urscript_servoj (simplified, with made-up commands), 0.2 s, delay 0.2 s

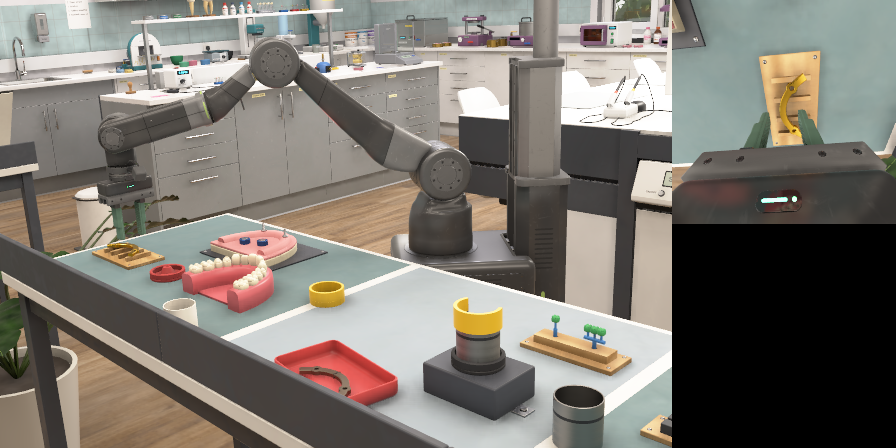R joints -10 60 43 0 77 -124, 750 57 57, 0 0 -100, 72 70 0, 40. Torso joints 433. Base. Camera 227 1702 515, 4 -96 -27, -100 -3 -5
servoj([-0.1771, 1.0489, 0.7453, -0.0007, 1.3471, -2.1651])
rq_move(163)
set_torso([0.433])
set_base([0.000, 0.000, 0.0000])

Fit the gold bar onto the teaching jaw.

servoj([-0.1793, 1.0473, 0.7503, -0.0008, 1.3436, -2.1627])
set_base([0.000, 0.000, -0.0004])
